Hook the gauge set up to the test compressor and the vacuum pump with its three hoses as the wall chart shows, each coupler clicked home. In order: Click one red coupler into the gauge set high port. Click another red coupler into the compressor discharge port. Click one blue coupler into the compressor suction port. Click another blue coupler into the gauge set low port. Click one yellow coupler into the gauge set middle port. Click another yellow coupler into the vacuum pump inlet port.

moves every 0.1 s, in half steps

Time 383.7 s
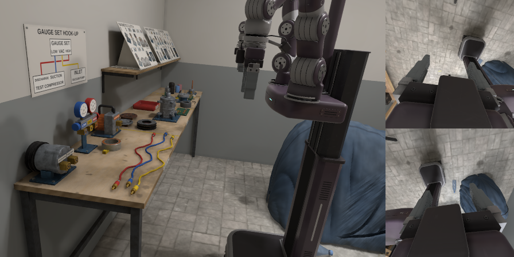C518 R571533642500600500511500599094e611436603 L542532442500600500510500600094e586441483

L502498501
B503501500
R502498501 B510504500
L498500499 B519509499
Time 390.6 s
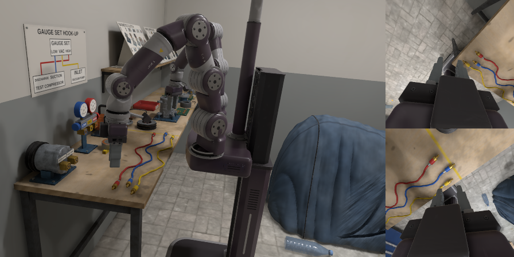C518 R477591614493600506556499583034e519487579 L448590431494600497465500594034e497490462

R481516499506534507500 L491518537499466504500
R481516499506534507500 L491518537500464506500
R481518499506534507500 L491518537500464506500
R481518499506534507500 L491518539497466505500
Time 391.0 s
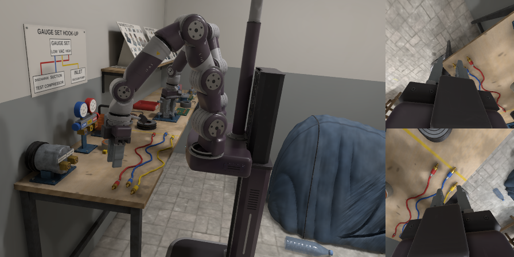C518 R473595614491599512575499566034e515488580 L445595439491599494442500581034e496490465

R481518499505534505500 L491518539497466505500
R483518498505534505500 L493518537497464505500
R483518498505534505500 L493518537497464505500
R481520499505534505500 L493518537497464503500
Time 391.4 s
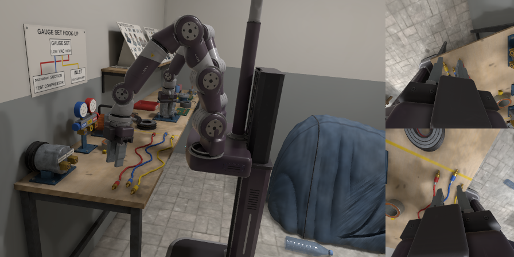C518 R469599614491598519590500544034e510490581 L443599447491599488422501563034e493491468

R481520497507534502500 L493520537497464503500
R481522497507534502500 L491522539497464503500
R479526497507536502500 L492526543497464503500
R474530496507536502500 L491530548497464503500
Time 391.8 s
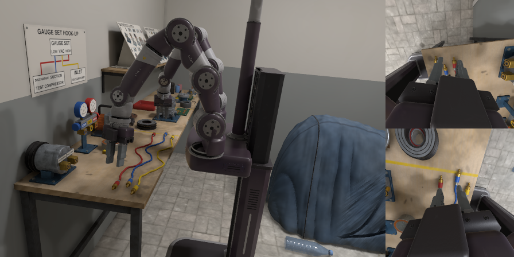C518 R463605614496597526599500516034e502494582 L441604457494598481407501537034e487494472

R468538496506534500500 L488542552497466503500
R464546495506532500500 L489550556499468502500
R466544494506524500500 L491544548499476502500
R472534495504516501500 L494534534499484502500
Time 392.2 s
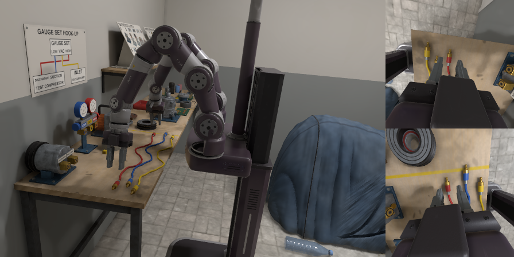C518 R455615613503595531600499493034e489502583 L438614468497597477401501515034e477500479

R486516495 L501518518500492502500
hold
L502498500
R502498500
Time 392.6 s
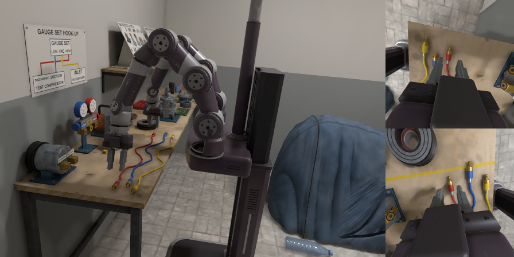C518 R453617612504595531599499490034e486504583 L438617470497597477401500511034e476501480

hold
hold
R502512501500502500496 L503512497500500500496
R503526503 L505530495
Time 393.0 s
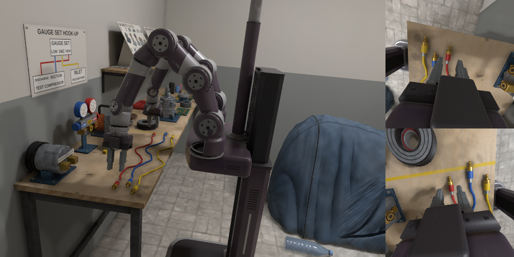C518 R453618612504595531599500489030e485505583 L438618470497597477401500511034e475502480

R503544503500502502500 L502548493498498500500
R505552503500502502500 L502558491496498501500
R504548501 L505552495
R502536501 L503538497e472528503
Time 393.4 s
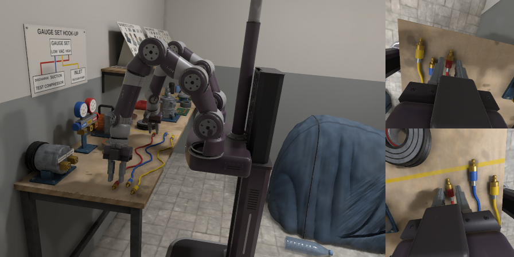C518 R453628613504595531599500488030e480512585 L438629469498597475401501510030e467510481

R504522499 L502524500e478518502
R502512500 L502514500
L502504500
hold
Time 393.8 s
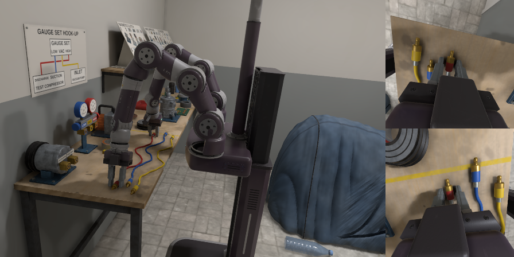C518 R454631613503595531599500488030e478514586 L438633469498597476401500510030e464512481

L502500500
R502502500500500500470 L502500500500500500470
hold
hold
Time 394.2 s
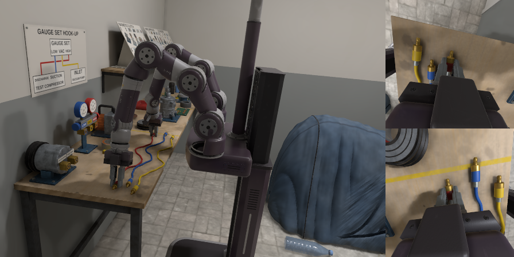C518 R454631613503595531599501488017e478514586 L438633469498597476401500510017e464512481

hold
hold
hold
R500480500500496500500 L500480500500506500500
R498456500500492500500 L498458500500512500500
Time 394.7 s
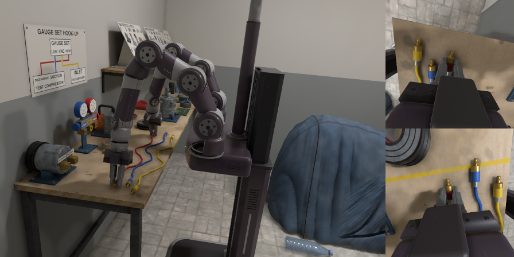C518 R453630613503595531599500489017e479513586 L438632469497597476401500512017e465511481

R497428495500484500500 L496442499500520500500
R493414487500478500500 L494442500500530500500
R483426473500470498500 L488456501500534500500
R471446460500464498500 L482472502500536500500
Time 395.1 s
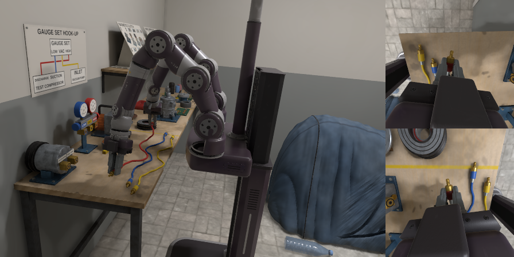C518 R451613609497595532600500509017e488502581 L436620469491597477406500535017e473503480

R463468452500462500500 L480484503500536500500
R460480446498462500500 L483486504500538500500
R461484444498462500500 L483488504500538500500
R461484444498462500500 L483490504500536500500
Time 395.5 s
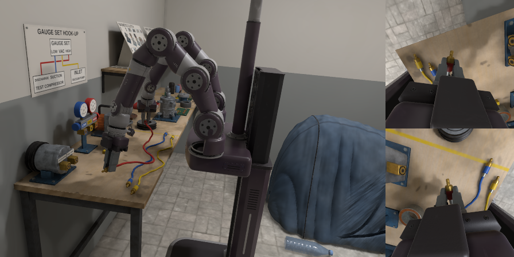C518 R442609598488595530593500537017e489500575 L431617470486597480420500560017e474501479

R461486444498462500500 L483492504500536500500
R461488444498462500500 L481492505502538501500
R461488442500462500500 L481494505502536500500
R463486441500462500500 L481494505500536500500
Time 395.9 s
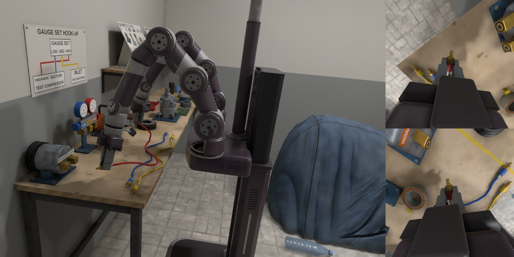C518 R433606586481595526579499561017e489499570 L427616471481597486439500580017e474501478

R461486444498462500500 L483496506500536500500
R461486444498462500500 L483496506500538502500
R463486445498462500500 L481496507500538502500
R463486443498462500500 L481496505500538500500
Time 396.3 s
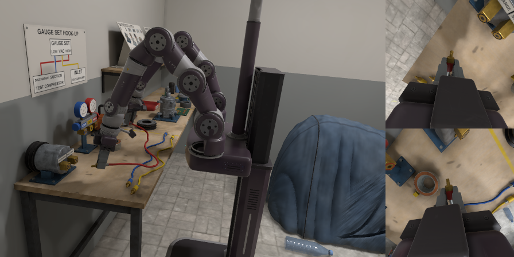C518 R425603573475595519558499581017e487500566 L422616472478597492464500593017e473501477

R463488443499464502500 L479496505500536500500
R463488443498462500500 L479498507500536500500
R460490446498462500500 L475500508500538500500
R455496454498464500500 L473502507500538500500
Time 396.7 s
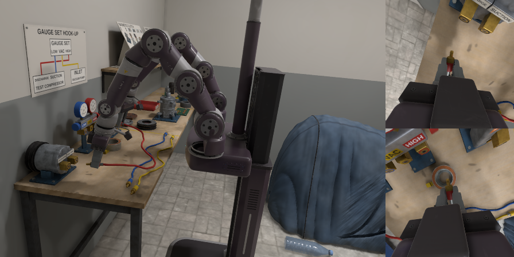C518 R415601561471595510533500594017e484501562 L417616474477597498491500600017e470502475

R450508467500468500500 L467510506500534502500
R448516482500472502500 L463516507500528502500
R453522493499478502500 L461520510500522500500
R464522503498486500500 L467518508500516500500
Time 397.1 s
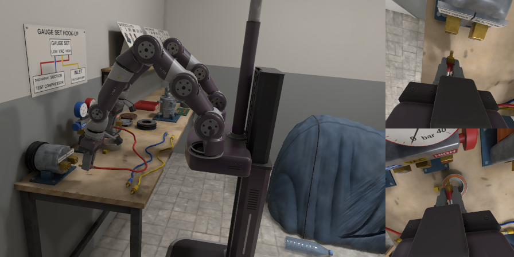C518 R406605557470595505516500599017e477507561 L409619475477597503509499600017e464507474

R481512505 L481510505
R495502503
R502496501500500502500
hold
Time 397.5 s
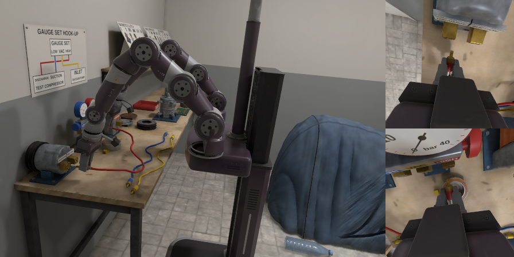C518 R403606558469595504513500599017e475510562 L407621475477597504512499599017e462509474

hold
hold
hold
hold
R504496501 L504496501
